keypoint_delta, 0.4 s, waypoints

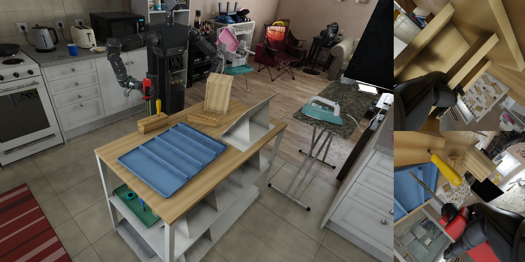R -225 582 1171, 53 7 -84, 83 13 54, 29, tips 11 0 106, 23 46 100, 4 38 100, -12 39 99, -25 49 90. L 278 712 1580, 92 1 -40, 40 -12 91, 0, tips 17 -64 75, 20 -49 101, 5 -30 73, -9 -21 61, -24 -89 85. Base. Camera 1646, 4 57 82, 100 -7 0

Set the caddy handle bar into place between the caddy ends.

R500542501511504507486500491t499523502i493486493m501494495r503492495l504493497 L500501500501499501501498501t507488476i497514495m500505490r500504492l500500500 B500500500
